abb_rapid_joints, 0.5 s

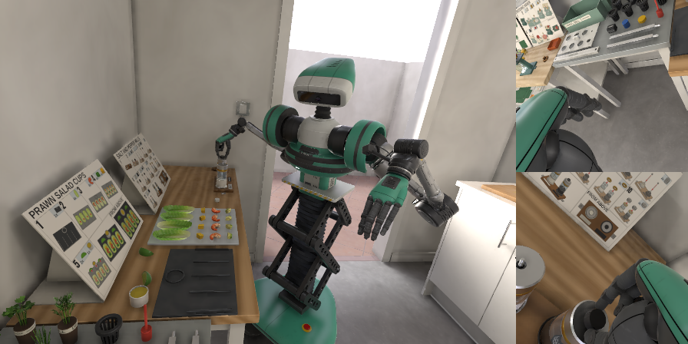R joints -44 6 92 129 73 -83 -20, 67 -577 952, 1 0 -100, 85 -53 1, 14, tips 14 25 125, 15 64 126, 7 45 72, -10 41 63, -22 40 57. L joints -6 56 43 134 67 -97 18, 371 386 1064, 0 0 -100, -100 0 0, 96, tips 15 12 123, 21 -106 124, 4 -106 125, -13 -107 122, -28 -104 102. Torso joints 270. Base. Camera 1052 570 1397, -71 -62 -33, -68 73 10
T_ROB_R: MoveAbsJ [-43.9,5.5,92.2,128.6,73.2,-83.4,-19.9], vmax, fine, tool0;
T_ROB_R: g_MoveTo 14.4;
T_ROB_R: Set_thumb [14.2,25.1,125.2];
T_ROB_R: Set_index [15.4,64.4,125.9];
T_ROB_R: Set_middle [6.7,44.7,71.6];
T_ROB_R: Set_ring [-9.6,41.4,63.4];
T_ROB_R: Set_little [-21.7,39.8,57.4];
T_ROB_L: MoveAbsJ [-6.0,56.0,42.8,134.0,67.0,-97.5,17.8], vmax, fine, tool0;
T_ROB_L: g_MoveTo 96.0;
T_ROB_L: Set_thumb [15.1,12.0,123.1];
T_ROB_L: Set_index [21.1,-105.7,124.2];
T_ROB_L: Set_middle [4.0,-106.2,125.3];
T_ROB_L: Set_ring [-12.5,-106.9,121.5];
T_ROB_L: Set_little [-28.1,-104.4,102.2];
Set_torso [270.1];
Set_base [0.0,0.0,0.0];

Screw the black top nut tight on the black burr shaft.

T_ROB_R: g_MoveTo 5.3;
T_ROB_R: Set_thumb [-1.5,32.0,124.4];
T_ROB_R: Set_index [31.6,57.5,125.0];
T_ROB_R: Set_little [-21.5,39.8,57.4];
